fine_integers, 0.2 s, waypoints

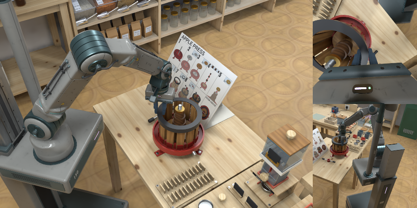R 411 264 976, 0 0 -100, -100 -4 0, 21. Base. Camera 647 -653 1936, -19 69 -70, 97 26 0
41103,26427,97627,-22632,21730,4,2089,0,0,0

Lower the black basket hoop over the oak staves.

41109,26446,97616,-22631,21730,4,5789,-18,0,-2
